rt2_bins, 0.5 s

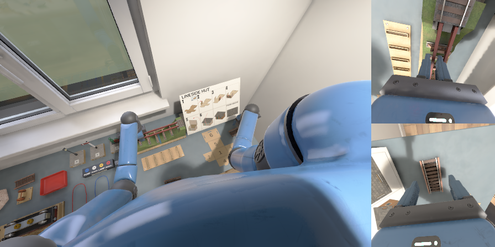R 374 -524 50, 0 0 -100, -100 -8 0, 74. L 511 101 118, 0 1 -100, 100 0 0, 17. Base. Camera 91 -24 919, 45 -18 -87, -36 -93 0

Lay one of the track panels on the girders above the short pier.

0 128 129 116 128 128 128 86 125 135 140 126 129 128 100 128 128 128
